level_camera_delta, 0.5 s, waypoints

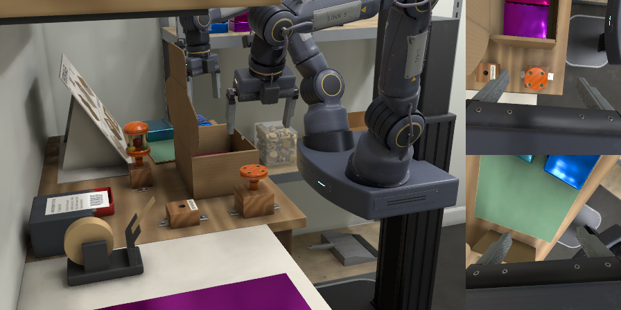R -94 333 1401, 5 100 -1, 64 -2 77, 106. L 46 289 982, -9 94 33, 96 0 27, 110. Base. Camera 479, -1 34 94, 100 3 0

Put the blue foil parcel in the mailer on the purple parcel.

R466518617503562505500 L500500500 B500500500
